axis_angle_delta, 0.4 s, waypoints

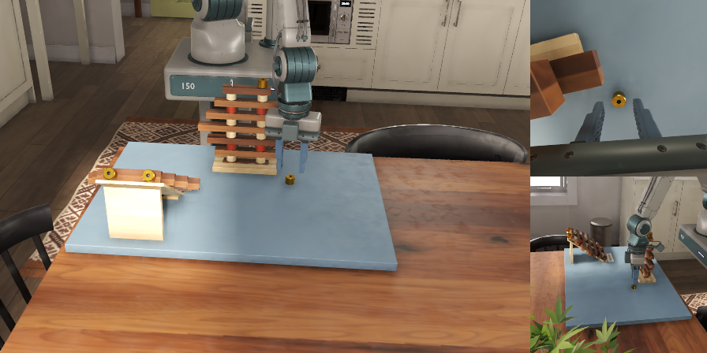R 492 200 824, 0 0 -100, 17 98 0, 38. Camera 1604 166 1402, -88 -2 -48, -3 100 3

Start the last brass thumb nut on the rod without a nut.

position: 0.0 0.1 -2.8; rotation: 0.14 -0.98 -0.14 0.3
